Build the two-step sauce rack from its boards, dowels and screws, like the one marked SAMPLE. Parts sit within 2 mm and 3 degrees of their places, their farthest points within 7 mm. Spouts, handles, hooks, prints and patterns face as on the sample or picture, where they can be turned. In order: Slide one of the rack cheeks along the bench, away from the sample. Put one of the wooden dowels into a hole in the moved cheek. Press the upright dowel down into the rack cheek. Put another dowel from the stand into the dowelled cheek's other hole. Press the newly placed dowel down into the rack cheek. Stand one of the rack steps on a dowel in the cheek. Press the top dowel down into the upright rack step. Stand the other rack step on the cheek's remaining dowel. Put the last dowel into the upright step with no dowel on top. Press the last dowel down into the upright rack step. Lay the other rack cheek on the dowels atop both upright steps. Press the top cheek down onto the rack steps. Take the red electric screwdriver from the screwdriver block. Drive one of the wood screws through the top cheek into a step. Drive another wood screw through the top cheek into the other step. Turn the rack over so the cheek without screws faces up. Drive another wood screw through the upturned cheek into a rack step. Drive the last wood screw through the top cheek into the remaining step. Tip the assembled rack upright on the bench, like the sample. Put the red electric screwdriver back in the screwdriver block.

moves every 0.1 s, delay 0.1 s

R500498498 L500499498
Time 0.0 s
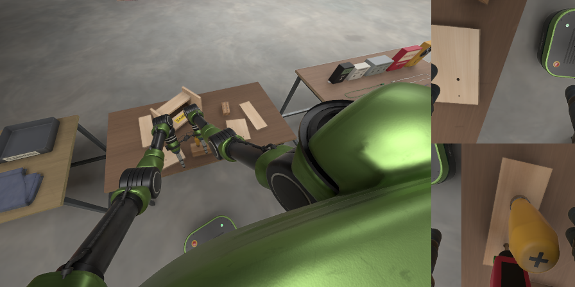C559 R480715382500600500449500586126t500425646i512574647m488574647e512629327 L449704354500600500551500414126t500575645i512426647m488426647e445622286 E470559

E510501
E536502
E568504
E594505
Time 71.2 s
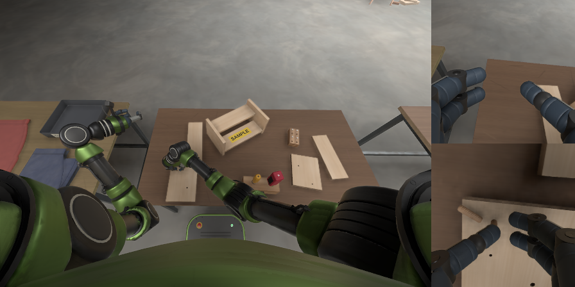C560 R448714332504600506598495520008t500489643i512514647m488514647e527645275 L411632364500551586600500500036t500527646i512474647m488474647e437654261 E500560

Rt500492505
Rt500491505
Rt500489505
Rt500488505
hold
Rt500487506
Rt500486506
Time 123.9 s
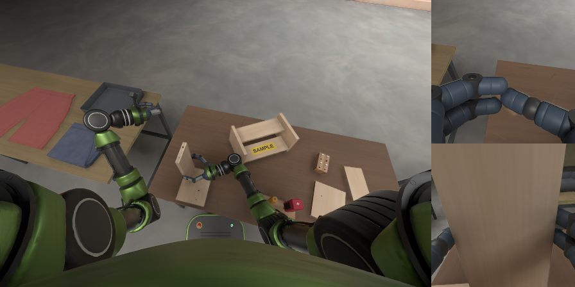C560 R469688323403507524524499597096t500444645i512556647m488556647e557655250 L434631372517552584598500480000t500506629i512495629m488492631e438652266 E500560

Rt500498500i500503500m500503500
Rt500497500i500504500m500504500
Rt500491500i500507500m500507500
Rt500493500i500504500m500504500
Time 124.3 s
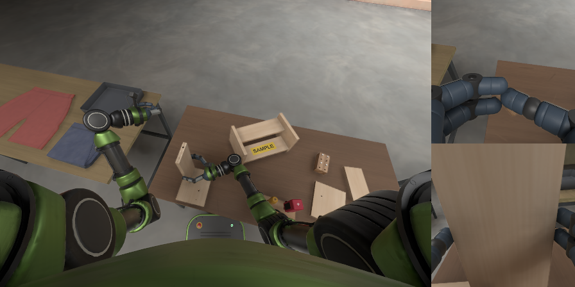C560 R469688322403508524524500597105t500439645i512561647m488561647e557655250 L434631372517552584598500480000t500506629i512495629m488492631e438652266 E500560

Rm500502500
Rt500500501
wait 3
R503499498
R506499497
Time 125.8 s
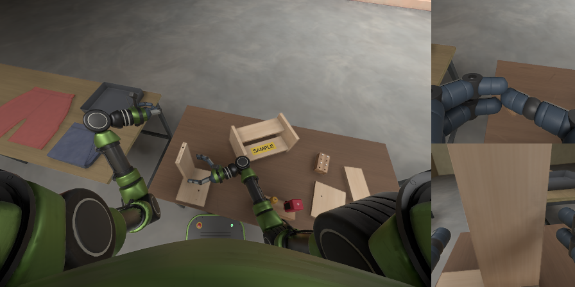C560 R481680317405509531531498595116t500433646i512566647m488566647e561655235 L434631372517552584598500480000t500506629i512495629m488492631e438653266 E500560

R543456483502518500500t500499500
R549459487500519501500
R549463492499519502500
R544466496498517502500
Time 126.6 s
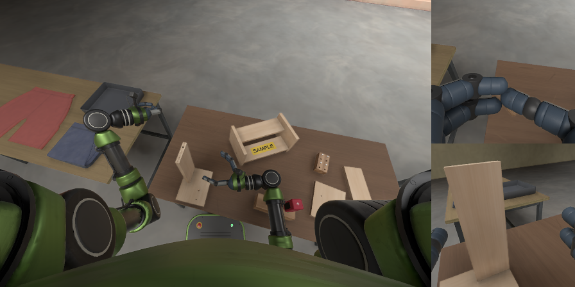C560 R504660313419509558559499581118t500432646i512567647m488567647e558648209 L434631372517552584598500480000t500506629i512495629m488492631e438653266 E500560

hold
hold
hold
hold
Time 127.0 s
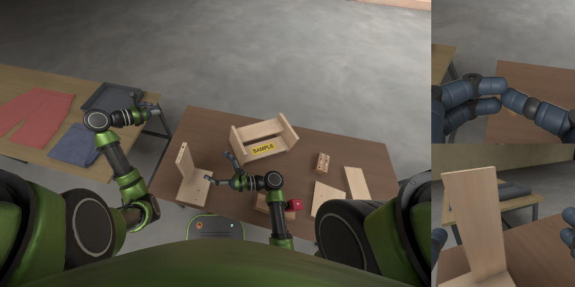C560 R505659313420508560560499580118t500432646i512567647m488567647e558648208 L434631372517552584598500480000t500506629i512495629m488492631e438653266 E500560

R500498499 L501497498
R500492499e500493500 L501492499e500493500
R501484499e500484500 L501483499e500484500
R501475499e500476500 L500474499e500476501
R501467499e500472500 L500467498e499471503
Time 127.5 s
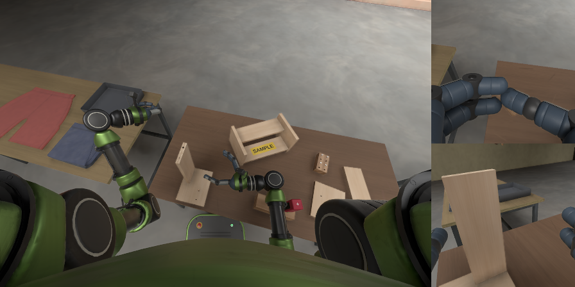C560 R505659313420508560560499580118t500432646i512567647m488567647e558648208 L434631372517552584598500480000t500506629i512495629m488492631e438652266 E500560

R500466499e500471500 L500466498e499470503
R500466499e500471500 L501466499e499470503
R500470499e500471500 L501469499e500471501
R501471499e500471500 L501470499e500471500
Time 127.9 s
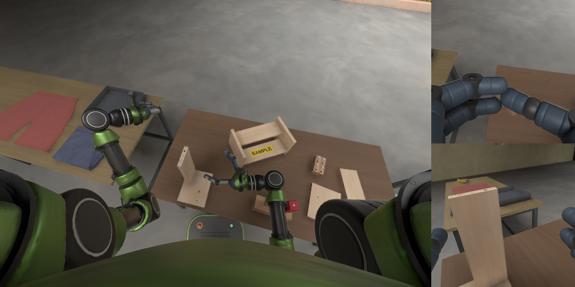C560 R505657314420508560560500580118t500432646i512567647m488567647e558647208 L434629372517552584598500480000t500506629i512495629m488492631e437651267 E500560

R501471498e500471500 L500471498e500471500
R501472498e500471500 L500472498e500471499
R500474498e500471500 L500474498e501472498
R500480499e500474501 L501480499e502475496
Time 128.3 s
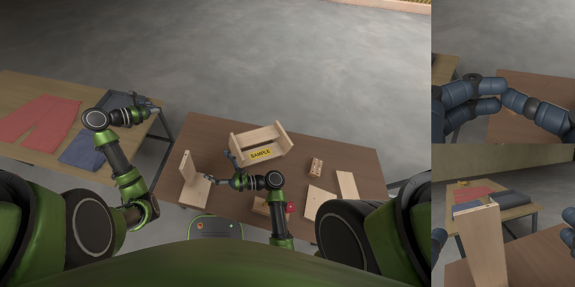C560 R505657313420508560560499580118t500432646i512567647m488567647e558647208 L434629372517552584598500480000t500506629i512495629m488492631e437651267 E500560

L501488499
hold
hold
hold
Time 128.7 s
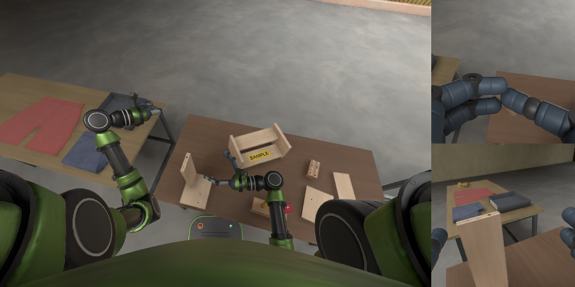C560 R505659314420508560560500580118t500432646i512567647m488567647e558648208 L434631372517552584598500480000t500506629i512495629m488492631e438653266 E500560

L504501496501500501500
L509506493503500503500
L519514486507501506500
L528521479511501509500
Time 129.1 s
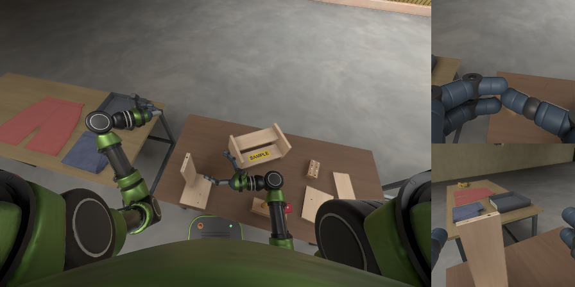C560 R505659313420508560560499580118t500432646i512567647m488567647e558648208 L437634370516549586598504480000t500506629i512495629m488492631e440653262 E500560

R501499498 L537527471514502513500
L543531465517501515500
L545531461518501517500
L545531458518501518500
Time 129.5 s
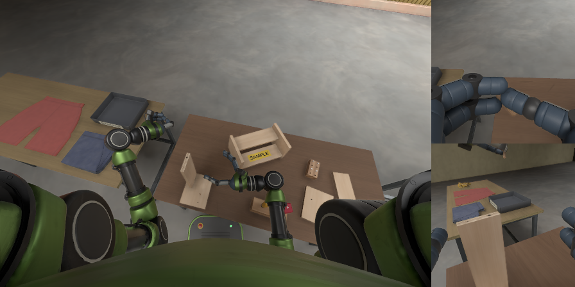C560 R505659313420508560560499580118t500432646i512567647m488567647e558648208 L448642362511537592596520481000t500506629i512495629m488492631e450655240 E500560

L543530456518500519500
L541531454518500519500
L537533451518500519500
L533535448518500519500
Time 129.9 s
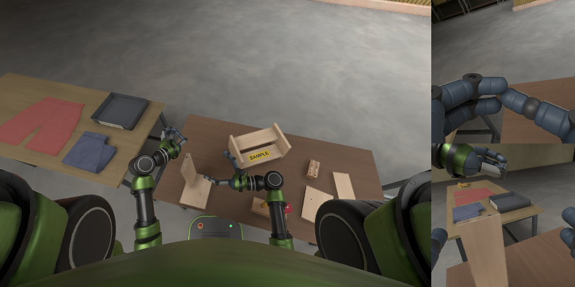C560 R505659314420508560560499580118t500432646i512567647m488567647e557648208 L462653347504518598589545488000t500506629i512495629m488492631e452650213 E500560

L527535449517500517500
L521532453515500516500
L513525463512500512500
L508518474508500509500
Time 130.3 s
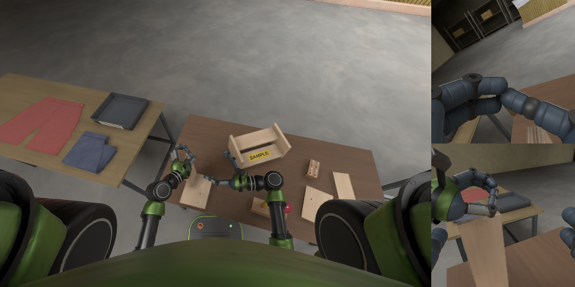C560 R505659314420508560560499580118t500432646i512567647m488567647e558648209 L469662333502503600580560496000t500506629i512495629m488492631e441640195 E500560

L504510486
L502505493
hold
hold
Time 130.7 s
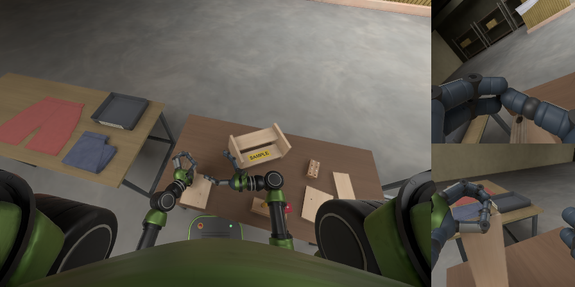C560 R505659314420508560560499580118t500432646i512567647m488567647e558648208 L469664331502500600578562498000t500506629i512495629m488492631e437638192 E500560

hold
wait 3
L499500501
hold
hold
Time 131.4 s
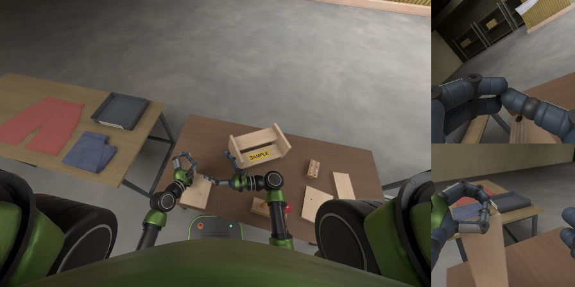C560 R505659314420508560560499580118t500432646i512567647m488567647e558648209 L469664331502501600578562498000t500506629i512495629m488492631e437638192 E500560

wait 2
L500500500
L500501500
L500502500
L500503500500501500500
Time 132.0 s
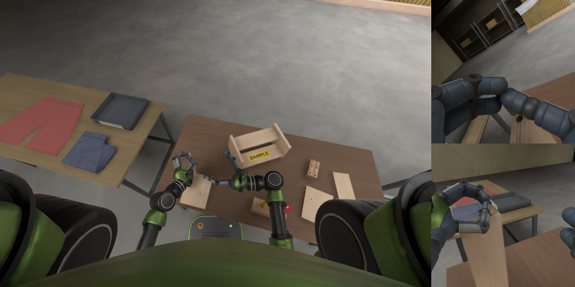C560 R505659314420508560560499580118t500432646i512567647m488567647e558648209 L469664331502501600578562498000t500506629i512495629m488492631e437638192 E500560

L500503500
L500504500
L501504500
L501504500
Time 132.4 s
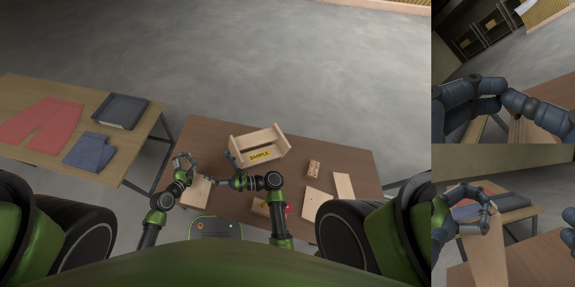C560 R505659314420508560560499580118t500432646i512567647m488567647e558648209 L469666331503501600578562497000t500506629i512495629m488492631e438638192 E500560

L500504500
L500504500500500499500
L500504500
L500504500
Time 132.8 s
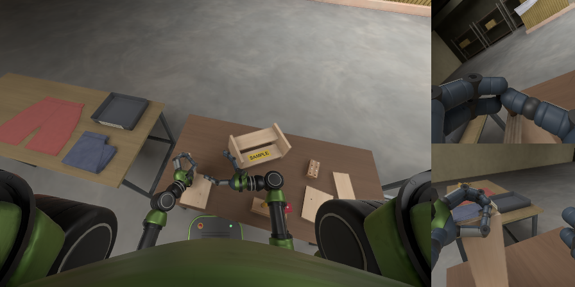C560 R505659314420508560560499580118t500432646i512567647m488567647e558648209 L469667331503501600579562497000t500506629i512495629m488492631e438639193 E500560

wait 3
L500501500
hold
hold
Lt500499500m500503498
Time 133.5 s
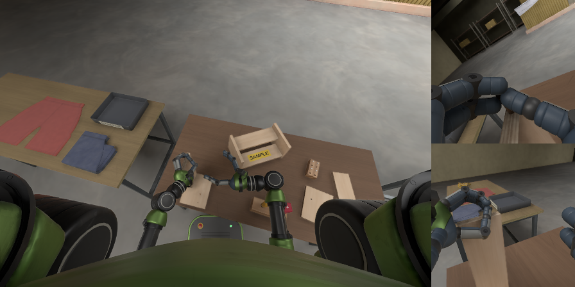C560 R505659314420508560560499580118t500432646i512567647m488567647e557648209 L469668331503501600579562497000t500507629i512495629m488491631e438639193 E500560

Lt500501500m500501500
Lt500502500i500498500m500498500
Lt500503500i500497500m500497500
Lt500504500i500495500m500496500
Lt500509501i500491501m500493500
Li500492501
Lm500497499
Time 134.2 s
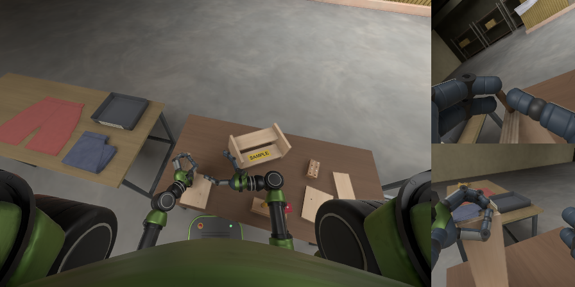C560 R505659314420508560560499580118t500432646i512567647m488567647e558648209 L469668331503501600579562497012t500515629i512487630m488485631e439639193 E500560

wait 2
L500500499i500499500
L500500497
L500500492
L500499487
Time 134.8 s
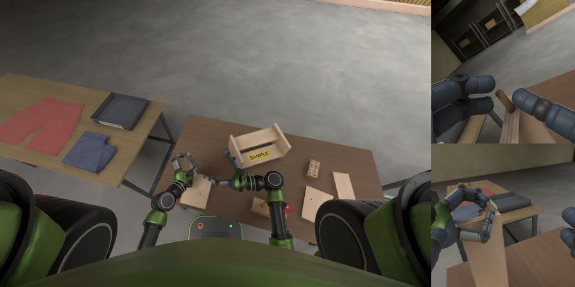C560 R505659314420508560560499580118t500432646i512567647m488567647e558648209 L469668330503501600579562497016t500517630i512484630m488484630e438638192 E500560

L500498483
L500495482
L499491484
L500486487
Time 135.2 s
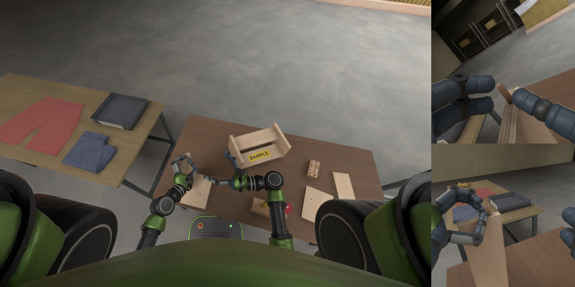C560 R505659314420508560560499580118t500432646i512567647m488567647e558648209 L469667326503501600579562497016t500517630i512484630m488484630e435635188 E500560

L500484491
L500485494
L500489497
hold
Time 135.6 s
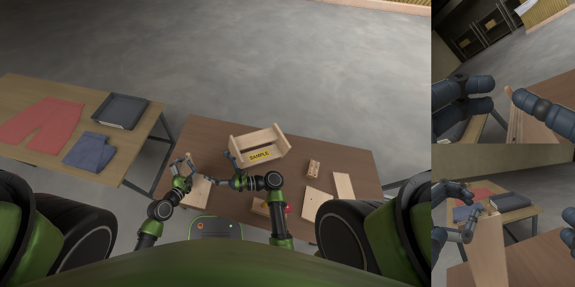C560 R505659314420508560560499580118t500432646i512567647m488567647e558648209 L469662323503501600579562497016t500517630i512484630m488484630e434632186 E500560

hold
hold
hold
R499500500499500499500t500508500i500492500m500491500 L499497504499500499500
R498500501498501498500t500511500i500488500m500488500 L497493509498499497500
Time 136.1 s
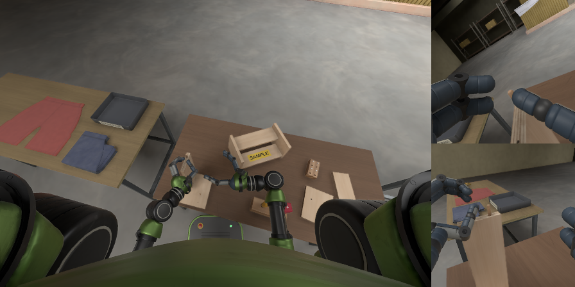C560 R505659314420508560560499580114t500434646i512566647m488565647e558648209 L469661323503501600579561497016t500517630i512484630m488484630e434632185 E500560

R495499502495502496500t500511500i500489500m500488500 L493486520497497493500
R493499503493503495500t500511500i500489500m500488500 L489479530495495490500
R490499504490504492500t500511500i500488500m500488500 L484472540492493486500
R487499505488505491500t500511500i500488500m500488500 L479469547490492484500
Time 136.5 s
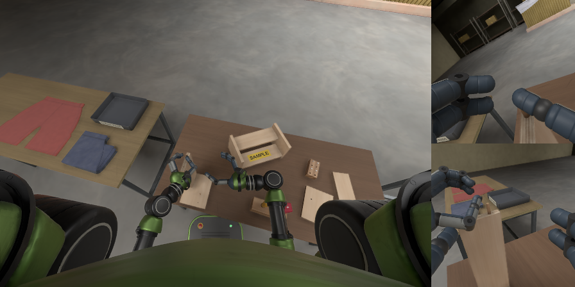C560 R503659314422515561562501579088t500447646i512553647m488551647e560648208 L467657329500504600583555498016t500517630i512484630m488484630e442637190 E500560

R486499506487506490500t500511500i500488500m500488500 L474468551489492482500
R485499506487506490500t500511500i500488500m500488500 L469470552489492482500
R485499506487506490500t500511500i500488500m500488500 L463474550489493481500
R485499505487506490500t500512500i500488500m500488500 L458478547489494481500
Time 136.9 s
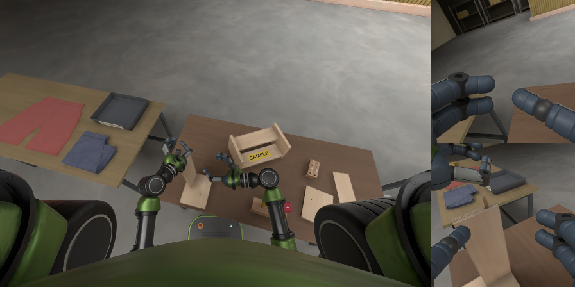C560 R498659316429533562567505574056t500462646i512536647m488535647e565648210 L457647346493518598593536500016t500517630i512484630m488484630e451647207 E500560

R485498505487506489500t500512500i500488500m500488500 L452482543489495482500
R485498505487506489500t500513500i500488500m500488500 L447485539489496483500
R485498505487506490500t500513500i500488500m500488500 L442486532488498484500
R485498505487506490500t500504500i500498500m500499500 L439485526488499485500
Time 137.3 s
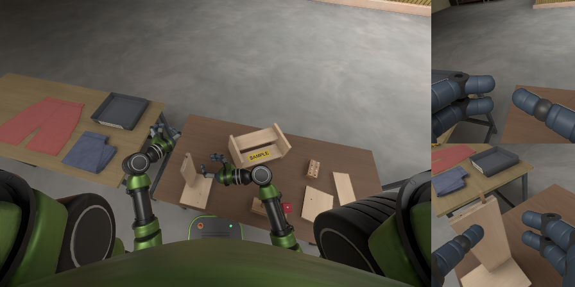C560 R494659318437548561572507569031t500475646i512524647m488523647e568650216 L444643358493530595598519501016t500517630i512484630m488484630e453654230 E500560

R485498505487506490500t500511496i500491498m500492498 L437482518488499487500
R485498505487506490500t500505500i500496500m500496500 L437479511488499489500
R485498505487506490500t500504500i500495500 L441477504488499492500
R485499505487506489500t500504499i500496499m500496499 L447478499489500494500
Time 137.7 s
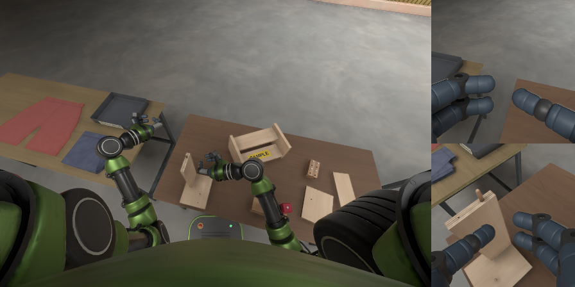C560 R490659319447563557577508563015t500485645i512517646m488516646e568653226 L425638364498542591600505500016t500517630i512484630m488484630e445655250 E500560

R485499505487506489500t500519491i500484494m500485494 L459482496491500496500
R485499505487506489500t500499500i500499500m500499500 L472487495494500497500
R486498505487506490500t500494503 L484492496
R486498504486506490500i500507503
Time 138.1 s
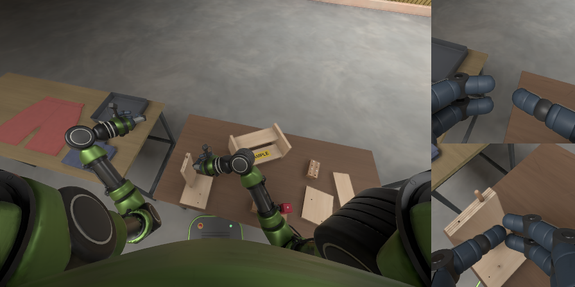C560 R485660321460578549582507556005t500489644i512511645m488511645e564655238 L412633363501551586600500500016t500517630i512484630m488484630e438654259 E500560

R486498504486506490500
R486499505486506489500
R486499505487505489500
R486499506487505489500
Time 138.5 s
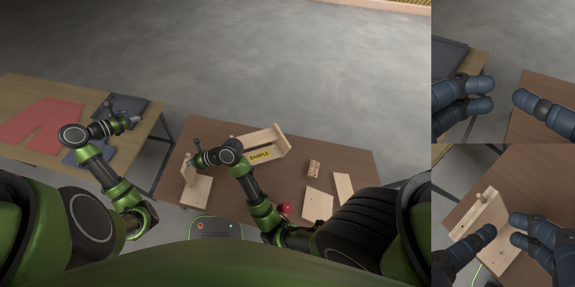C560 R481660323471587540586506550012t500485646i512514646m488514646e555655250 L411632363500551586600500500016t500517630i512484630m488484630e437654260 E500560

R485499506487505490500
R485499506487506490500
R485499505487506490500
R486499505487506490500
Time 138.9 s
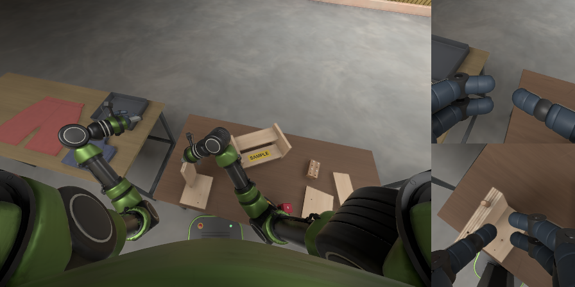C560 R477660324483594528589503545012t500485646i512514646m488514646e547653260 L411632363500551586600500500016t500517630i512484630m488484630e437654259 E500560

R486499505487506489500
R486499505487506490500
R487499505488505490500
R489499505489505492500
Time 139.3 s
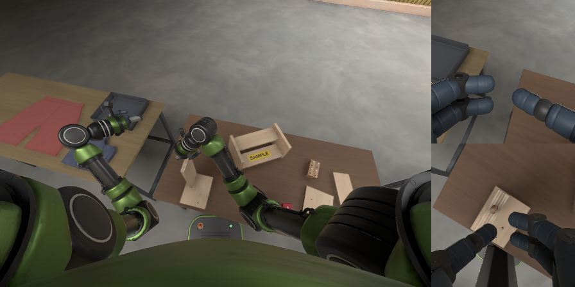C560 R472660326496599515592498539012t500485646i512514646m488514646e538650269 L411632363500551586600500500016t500517630i512484630m488484630e437654259 E500560

R492499503492504493500
R495499502494503495500
hold
hold
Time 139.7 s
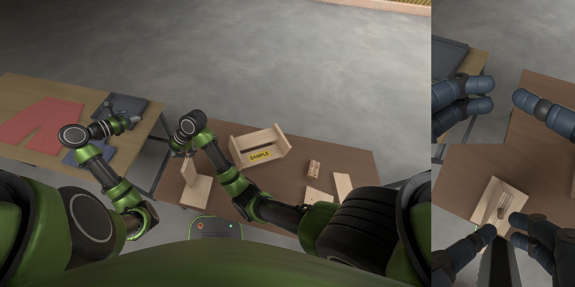C560 R470660327504600506593494535012t500485646i512514646m488514646e533647274 L411632362500551586600500500016t500517630i512484630m488484630e437654259 E500560

R500499499
hold
hold
hold
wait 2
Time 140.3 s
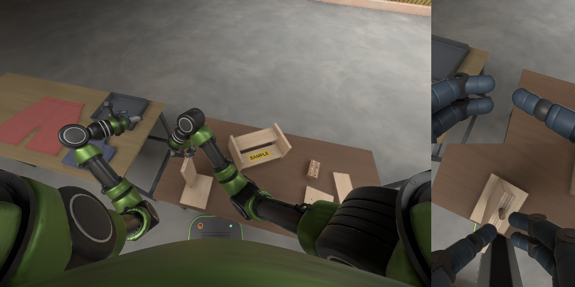C560 R469660327504600505594494535012t500485646i512514646m488514646e533647274 L411632362500551586600500500016t500517630i512484630m488484630e437654259 E500560

L502498498
L503498498
hold
hold
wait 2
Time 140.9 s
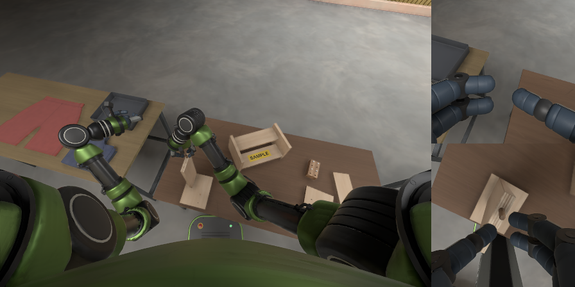C560 R469660327504600505594494535012t500485646i512514646m488514646e533647274 L412632362500551586600500500016t500517630i512484630m488484630e437654259 E500560

R502500500
R503500501
R505499503
R507499504
R508499505
R508500506
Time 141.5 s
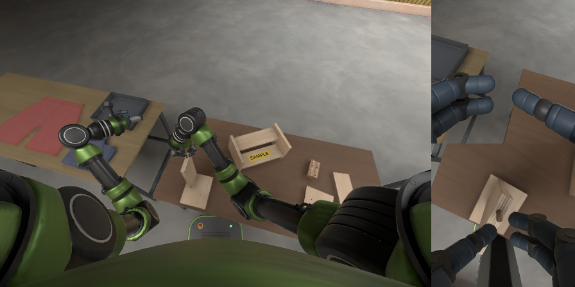C560 R471660328504600505594494535012t500485646i512514646m488514646e534647275 L412632362500551586600500500016t500517630i512484630m488484630e437654259 E500560

R507501505
R505503503
R503506501
R502508499
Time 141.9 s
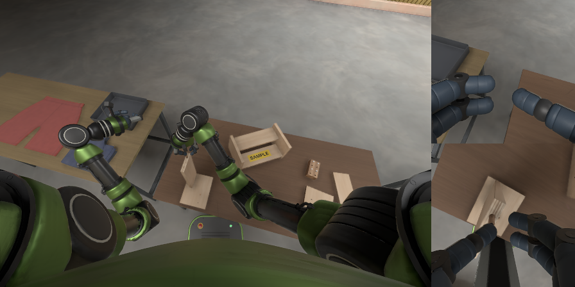C560 R472661330504600505594494535012t500485646i512514646m488514646e534647275 L412632362500551586600500500016t500517630i512484630m488484630e437654259 E500560

R501510499
R501511499
R501513499
R502515499
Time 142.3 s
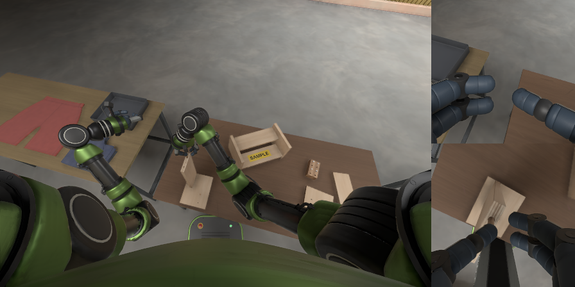C560 R472664331504600505593495535011t500486645i512514646m488514646e535647275 L412632362500551586600500500016t500517630i512484630m488484630e437654259 E500560

R502516499t500498501
R503517499t500497501
R503518499t500496502
R503517499t500494502
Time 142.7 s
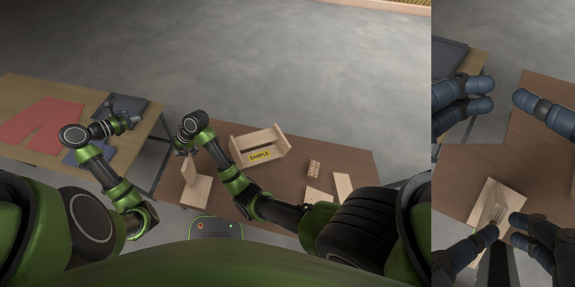C560 R472667331503600505594495535008t500488643i512514646m488514646e536648274 L412632363500551586600500500016t500517630i512484630m488484630e437654260 E500560

R503516499t500493503
Rt500491504
Rt500490505
R504514500t500489506
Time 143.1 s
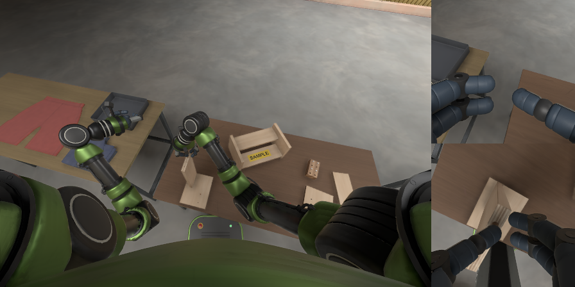C560 R471667331502600506594496535007t500489642i512514646m488514646e536648274 L411632363500551586600500500016t500517630i512484630m488484630e437654260 E500560

Rt500487506
Rt500486507
Rt500485507
Rt500485507
Rt500484507
Rt500484507
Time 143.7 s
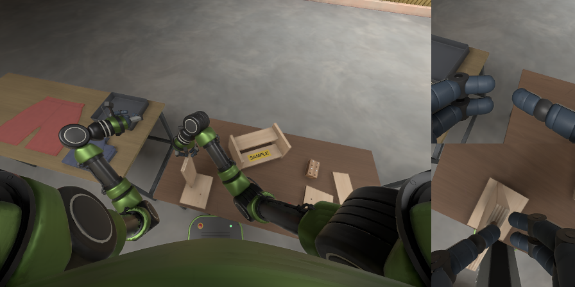C560 R471667332502600506594496535009t500488644i512514646m488514646e536648275 L411632363500551586600500500016t500517630i512484630m488484630e437654261 E500560

Rt500483506 Li500500501m500499501
Rt500483506 Lt500507507i500493507m500493507
Rt500482506 Lt500525516i500476516m500475516
Lt500545516i500461516m500461516
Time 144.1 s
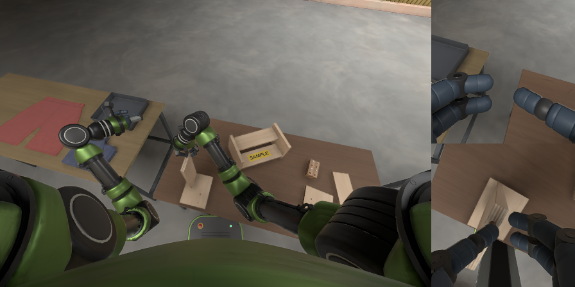C560 R471667332502600506594496535010t500487645i512514646m488514646e535648275 L411632363500551586600500500046t500532642i512469643m488469643e437654261 E500560

Rt500482506 Lt500546509i500455509m500455509
Rt500482506
Rt500481505 Lt500517498i500479498m500480498
R503517499t500481505 Lt500507498
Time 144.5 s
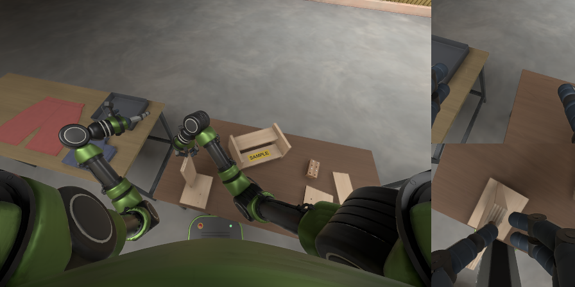C560 R471667332502600506594497535011t500486645i512514646m488514646e535648275 L411632363500551586600500500126t500573646i512429647m488429648e437654261 E500560

hold
Rt500481505 Lt500497499i500503499m500503499
R502514499 Lt500488500i500512500m500511500
R502511499 Lt500488500m500511500
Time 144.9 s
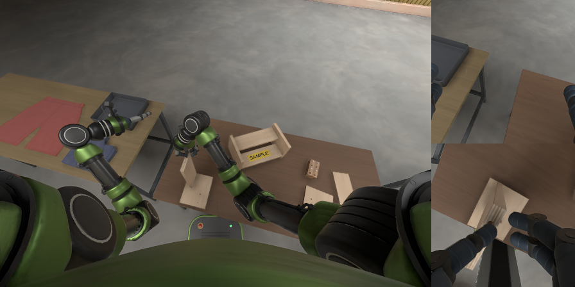C560 R471667332502600506594497535012t500485646i512514646m488514646e535648275 L411632363500551586600500500121t500570646i512432647m488432647e437654260 E500560

R502503499 Lt500489500i500511500m500510500
R503495501501500498500 Lt500489499i500511499m500510499
R505489508503499498500 Lt500489500i500511500m500510500
R509486517506498499500t500487503 Lt500488500i500511500m500511500
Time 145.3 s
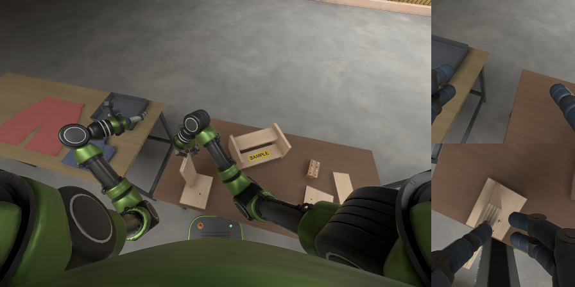C560 R473665332503600506593495535026t500471650i512514646m488514646e535648274 L411632363500551586600500500092t500555645i512446647m488446647e437654259 E500560

R516486531510497500500t500507498 Lt500488500i500512500m500512500
R524491544514495501500t500515496 Lt500488500i500512500m500511500
R530496554517494501500t500514495 Lt500488500i500512500m500511500
R535500560519493500500t500508497 Lt500488500i500512500m500512500
